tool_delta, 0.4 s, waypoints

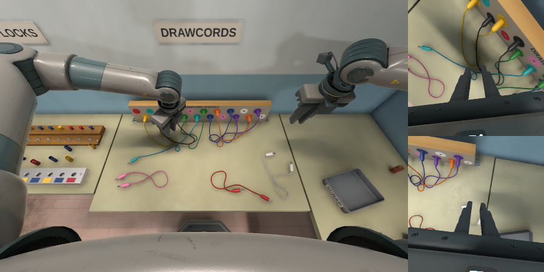R 332 457 376, 0 98 21, 100 0 0, 20. L -142 562 400, -16 98 12, 55 -1 84, 26. Base. Head 0 56. Camera 663, 0 83 56, 100 0 0

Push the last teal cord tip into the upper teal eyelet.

R500500500 L548408522517501423500 B500500500
